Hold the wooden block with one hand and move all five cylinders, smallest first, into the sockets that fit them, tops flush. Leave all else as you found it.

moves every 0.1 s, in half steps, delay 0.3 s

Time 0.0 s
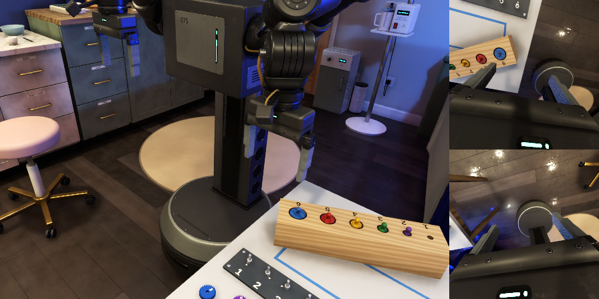C531 R440562445500600500425500567110e418483507 L527588382500600500425500567110e576494413

hold
L505500497500504500500
L514502494500512500500
L531504487500524500500
L549508478500538500500
L562510469500548500500
L567510467500554500500
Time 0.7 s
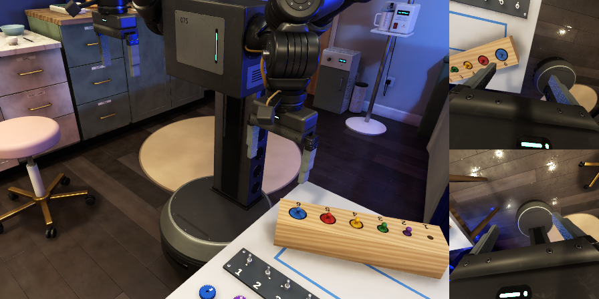C531 R440562445500600500425500567110e418483507 L530589381500600500432500573110e578494414

L569512467500556500500
L569512467498556499500
L567510467498554499500
L567510467499556497500
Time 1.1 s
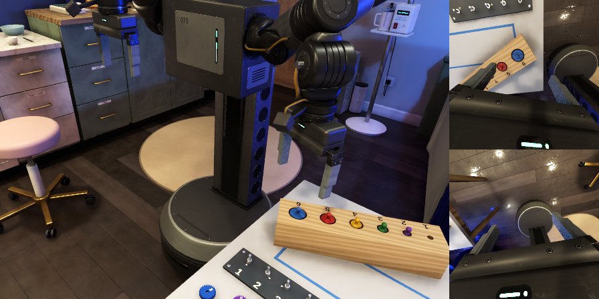C531 R440562445500600500425500567110e418483507 L544591374499600501463499593110e585497416

L567510467501556498500
L566510468500552500500
L552508474498542499500
L537506482498530499500
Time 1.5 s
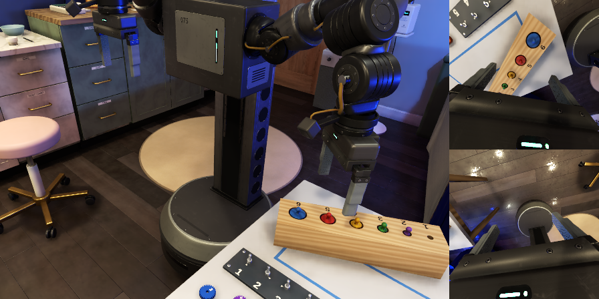C531 R440562445500600500425500567110e418483507 L558594367500600501502499600110e588499417

L519502491499516497500
hold
hold
hold
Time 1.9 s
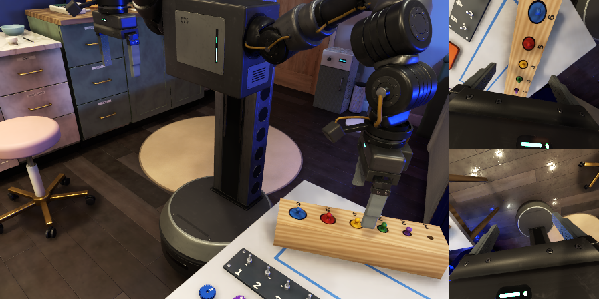C531 R440562445500600500425500567110e418483507 L566595363500600500525500597110e589500417

L500502500500500500494
L500512500
L500528500
L500554500
L502572501499502502500
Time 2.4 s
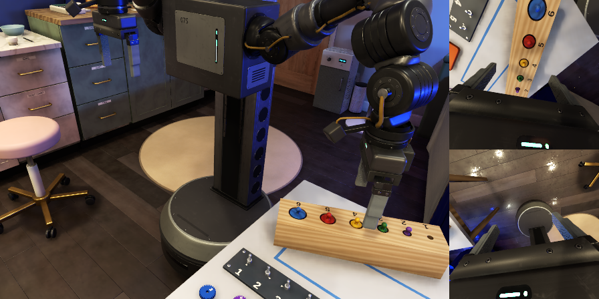C531 R440562445500600500425500567110e418483507 L567595363500600500525500597110e589500417

L503576499
L503568499
L500552500
L499536502500500500500
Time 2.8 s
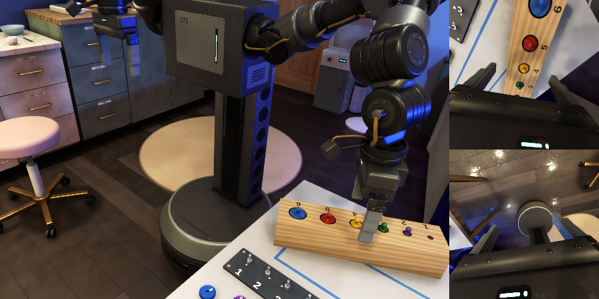C531 R440562445500600500425500567110e418483507 L567607363500600500526500597104e591508413

L500518500
L500506500
hold
L500498500500500500460
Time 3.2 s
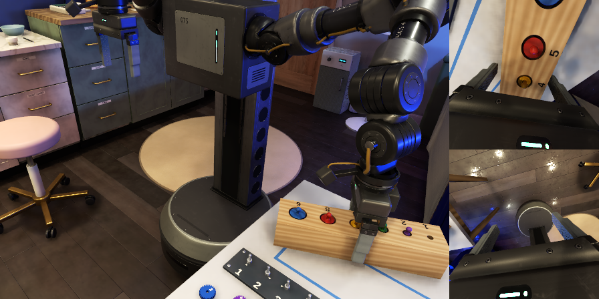C531 R440562445500600500425500567110e418483507 L567617363500600500526500597104e592514410

L500498500500500500460
L500498500500500500460
L500500500500500500460
L499500502500500500460
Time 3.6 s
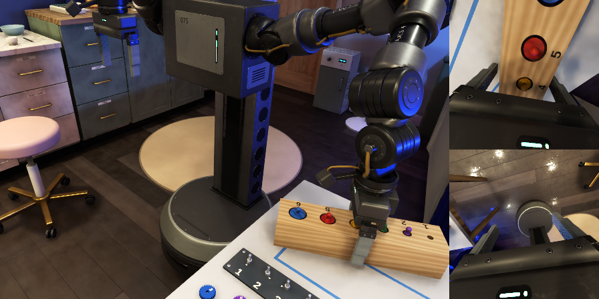C531 R440562445500600500425500567110e418483507 L567617363500600500526500597095e592514410

L499500502500500500490
L499500502500500500490
L500500500500500500490
hold
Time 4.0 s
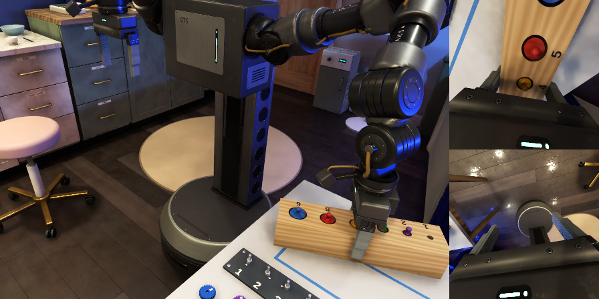C531 R440562445500600500425500567110e418483507 L567617363499600500526500597075e592514410

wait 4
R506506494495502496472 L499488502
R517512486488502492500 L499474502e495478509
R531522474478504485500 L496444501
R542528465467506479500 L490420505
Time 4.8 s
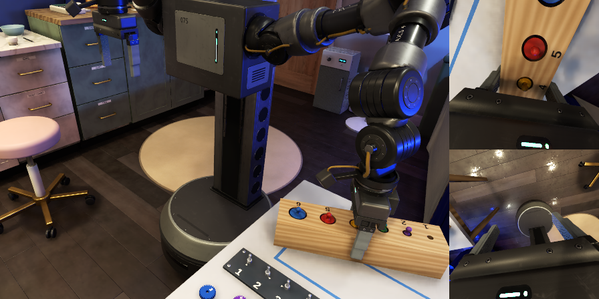C531 R440563445501600499426501567110e417484507 L567617363499600500526500597075e592514410

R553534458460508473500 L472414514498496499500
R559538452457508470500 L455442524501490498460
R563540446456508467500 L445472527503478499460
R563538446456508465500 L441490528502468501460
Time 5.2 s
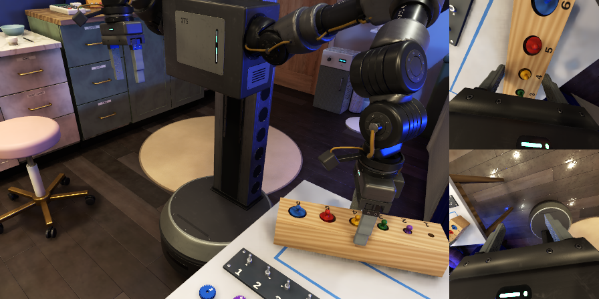C531 R450569437516595475431529567082e406491506 L563602365499600499524501597078e591505414

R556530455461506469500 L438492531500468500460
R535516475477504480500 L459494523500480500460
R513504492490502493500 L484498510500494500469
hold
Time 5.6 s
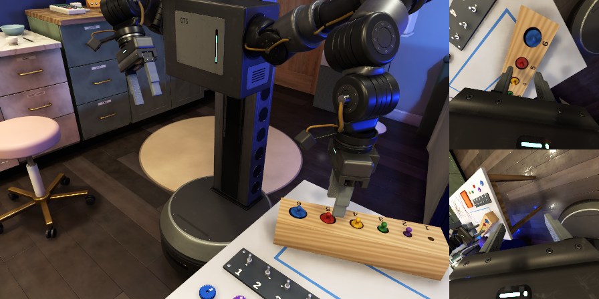C531 R461576427532581451443558558082e394506502 L553600370500600500506500600031e588502414

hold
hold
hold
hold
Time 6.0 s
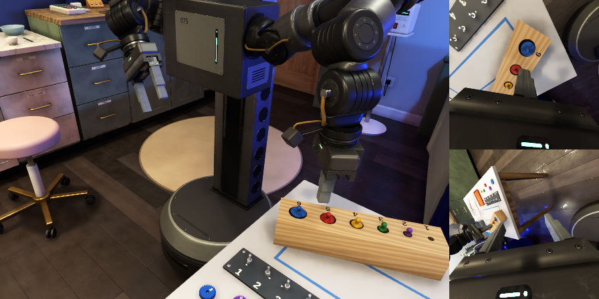C531 R463577426534578448445562556082e393508502 L551600371500600500504500600000e587502414

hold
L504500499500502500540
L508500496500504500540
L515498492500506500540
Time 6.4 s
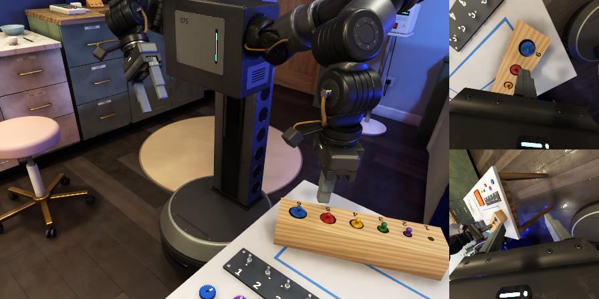C531 R463577426534578447445562556082e393508502 L551600371500600500504500600000e587502414

L523498488500510500540
L532498485500514500540
L540498481500516500540
L542496480500518500540
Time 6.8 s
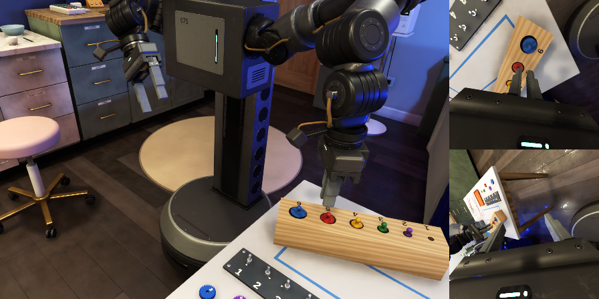C531 R463577426534578447445562556082e393508502 L554599369500600500510500600033e588502414

L542496480500518500540
L537498482498516499535
L529498486498512499500
L519498491501508498500
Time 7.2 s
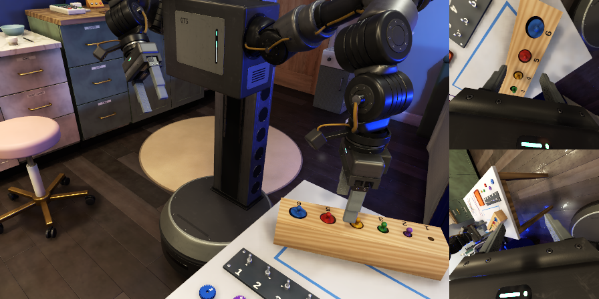C531 R463577426534578448445562556082e393508502 L562599365500600500521500598084e590502416

L513502493501504498500
L505520497500502500500
L502540501
L500562500
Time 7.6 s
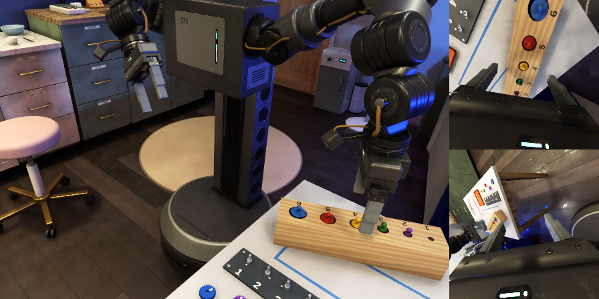C531 R463577426534578447445562556082e393508502 L567599363500600500527500596104e590502416

L498572499
L500568500
L500552500
L499528502
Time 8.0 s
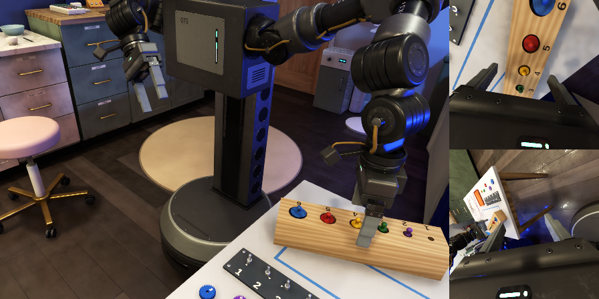C531 R463577426534578447445562556082e393508502 L567612363500600500527500596104e591509412

hold
hold
L500498500500500500460
L500500500500500500460
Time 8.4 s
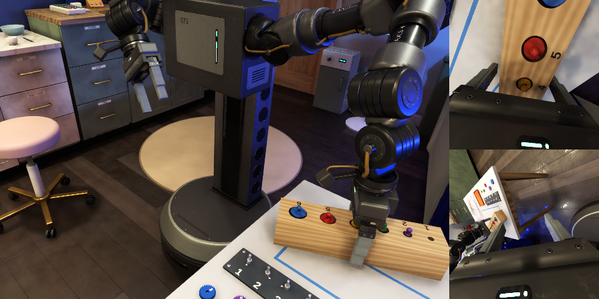C531 R463577426534578448445562556082e393508502 L567618363500600500527500596104e592514410

L500500500500500500460
hold
L500498500500500500460
L500500500500500500460
L500500500500500500490
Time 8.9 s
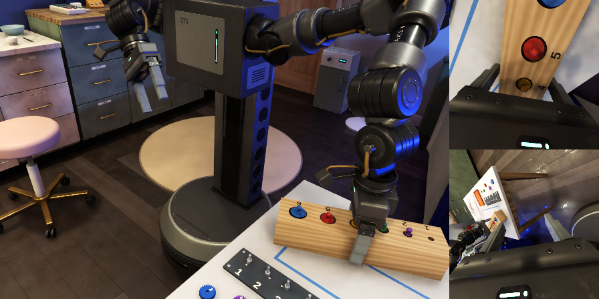C531 R463577426534578448445562556082e393508502 L567618363500600500527500596082e592514410

L500500500500500500490
L500500500500500500490
hold
hold
